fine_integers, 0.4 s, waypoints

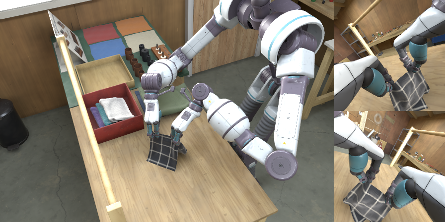R 634 100 141, 2 22 -98, 50 84 19, 0, tips 21 46 154, 28 63 155, 6 64 153. L 555 167 141, 21 3 -98, -80 -58 -19, 0, tips 18 -53 152, 30 -66 156, 6 -66 153. Base. Camera 868 1005 1221, -22 -67 -71, -94 35 -4
63404,10023,14140,-8032,-29760,-3311,0,2059,4619,15383,2752,6301,15488,556,6358,15272,55543,16693,14121,-26717,13806,-2680,0,1792,-5280,15187,3005,-6608,15563,551,-6597,15323,0,0,0

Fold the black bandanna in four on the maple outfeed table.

63231,6799,17748,-9123,-29751,-4186,0,2451,7543,14207,2875,4299,14633,609,5868,15018,55672,14224,17736,-25705,14538,-2963,0,2393,-7580,14286,2905,-4508,14663,612,-6096,15066,-35,-3,6
